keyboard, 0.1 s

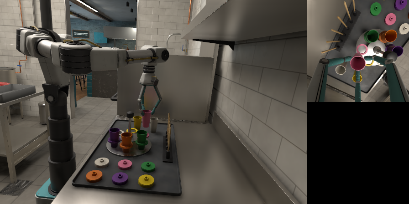R -16 302 894, 0 100 0, -100 0 5, 43, tips 0 -28 199, 25 14 199, -24 14 200. Base. Camera 462, 2 26 96, 100 -6 0

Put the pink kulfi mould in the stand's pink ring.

> a1 f4 s6 x15
